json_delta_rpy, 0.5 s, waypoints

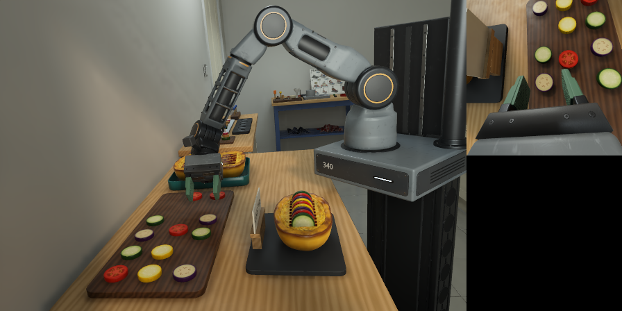R 533 -147 934, 48 61 -63, 78 -62 -1, 58. Base. Camera 902 586 1253, -52 -81 -27, -82 56 -10

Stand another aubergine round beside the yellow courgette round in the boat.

{"arm": {"position": {"x": 6.7, "y": 18.5, "z": -27.8}, "rotation": {"roll": 4.5, "pitch": -3.8, "yaw": -0.1}}, "base": {"forward": 0.9, "left": 0.0, "turn_left": 0.0}}
